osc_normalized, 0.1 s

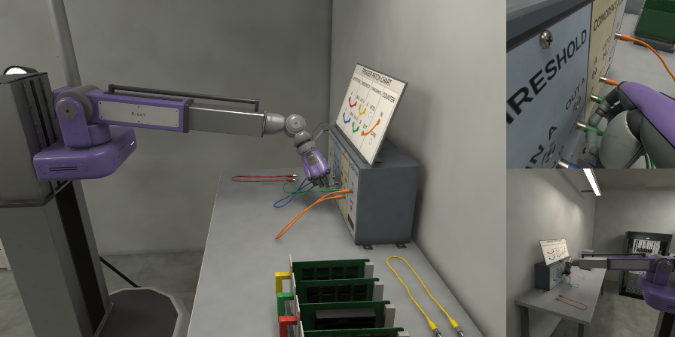R 861 -97 78, 49 18 -85, 5 -98 -18, 0, tips 15 37 105, 19 57 104, 7 33 70, -8 28 65, -17 31 57. Base. Camera 628 -1193 589, -2 93 -37, 100 0 -5

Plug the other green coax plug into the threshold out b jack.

[-0.013, -0.003, 0.020, 0.000, 0.000, 0.000, 1.00, -0.001, -0.007, 0.004, 0.000, 0.007, 0.006, 0.000, 0.000, 0.000, 0.000, 0.000, 0.000, 0.007, 0.000, -0.002, 0.000, 0.000, 0.000]
